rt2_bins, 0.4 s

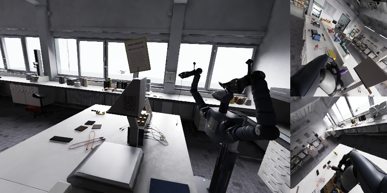R 408 -321 672, 82 44 -38, 43 -90 -10, 2, tips 18 34 106, 19 57 108, 6 44 64, -10 43 56, -22 42 51. L 390 372 672, 82 -43 -38, -43 -90 10, 1, tips 17 -35 106, 19 -56 108, 6 -45 62, -10 -43 56, -22 -42 51. Base. Camera 871 1051 761, -6 -97 -25, -100 5 7

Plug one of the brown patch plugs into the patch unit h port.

0 128 128 128 128 128 128 255 128 128 128 128 128 128 128 128 128 128 128 128 128 128 128 128 128 128 128 128 128 255 128 128 128 128 128 128 128 128 128 128 128 128 128 128 128 132 128 122
